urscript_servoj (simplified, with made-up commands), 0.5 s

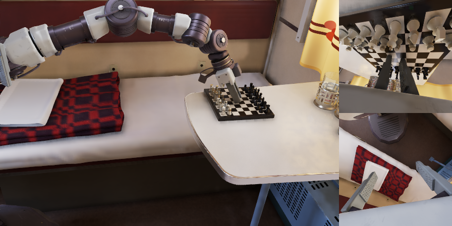R joints 161 7 -103 104 -61 67 -162, 307 23 250, 0 0 -100, 0 100 0, 104. L joints -56 128 18 45 -34 34 121, 608 695 17, 47 17 -86, -34 94 0, 20. Torso joints 486. Camera 919 -231 582, -45 70 -55, 83 56 5
right: servoj([2.8138, 0.1144, -1.7913, 1.8103, -1.0602, 1.1722, -2.8298])
right: rq_move(0)
left: servoj([-0.9805, 2.2280, 0.3088, 0.7821, -0.5972, 0.6015, 2.1202])
left: rq_move(206)
set_torso([0.486])

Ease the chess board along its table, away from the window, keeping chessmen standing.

right: servoj([2.8127, 0.1103, -1.7967, 1.8044, -1.0604, 1.1734, -2.8352])
left: servoj([-0.9914, 2.2620, 0.3492, 0.8430, -0.6141, 0.5404, 2.1718])
